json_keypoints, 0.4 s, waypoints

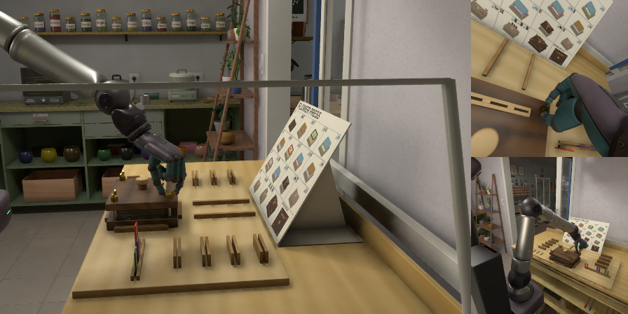R 576 -88 104, 0 1 -100, 97 -23 -1, 8, tips 13 31 124, 16 64 126, 7 43 75, -10 40 66, -21 39 59. Base. Camera 616 -1172 427, 10 97 -23, 99 -11 -1
{"arm": {"points": [577.0, -89.3, 224.0, 563.0, -85.3, 104.1, 589.8, -91.6, 103.9], "thumb": [12.8, 31.3, 123.9], "index": [15.7, 64.4, 125.6], "middle": [6.6, 43.2, 74.7], "ring": [-9.9, 40.1, 66.0], "little": [-21.3, 39.1, 59.4]}, "base": [0.0, 0.0, 0.000]}

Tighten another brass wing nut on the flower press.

{"arm": {"points": [576.2, -88.9, 225.3, 567.8, -83.1, 105.4, 584.1, -94.6, 105.3], "thumb": [17.2, 36.2, 122.9], "index": [16.0, 56.6, 123.5], "middle": [6.6, 43.2, 73.2], "ring": [-9.9, 40.1, 65.9], "little": [-21.3, 38.9, 58.7]}, "base": [0.5, 0.6, 0.000]}
